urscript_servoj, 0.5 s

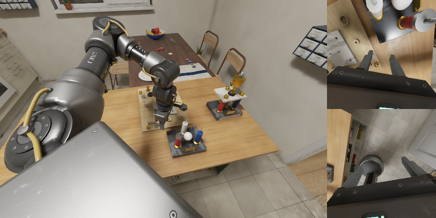R joints 127 40 -129 101 -72 25 145, 527 -351 265, 0 0 -100, 0 -100 0, 110. L joints 103 45 -117 131 -70 -4 -78, 397 294 112, -1 0 -100, -95 -32 1, 48. Torso joints 761. Base. Head 41 48. Camera 110 52 636, 51 44 -74, 65 -76 0
servoj([2.2153, 0.6898, -2.2439, 1.7550, -1.2559, 0.4332, 2.5380]) # right
rq_move(0) # right
servoj([1.7995, 0.7891, -2.0466, 2.2850, -1.2270, -0.0724, -1.3672]) # left
rq_move(144) # left
set_torso([0.761])
set_base([0.000, 0.000, 0.0000])
set_head([0.7110, 0.8344])

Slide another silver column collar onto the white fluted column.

servoj([2.2152, 0.6917, -2.2451, 1.7536, -1.2557, 0.4332, 2.5351]) # right
servoj([1.6647, 0.9385, -2.1023, 2.1070, -1.1474, -0.1737, -1.9030]) # left
set_base([0.000, 0.000, 0.0004])
